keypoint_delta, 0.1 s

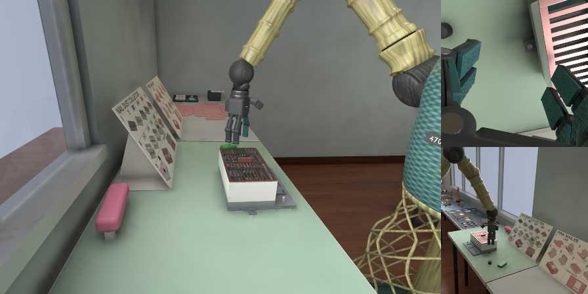R 74 302 883, 0 100 -1, -43 -1 -90, 83. Base. Camera 426, 1 36 93, 100 -4 0

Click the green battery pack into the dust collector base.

R494510552515500492483501512 B500500500
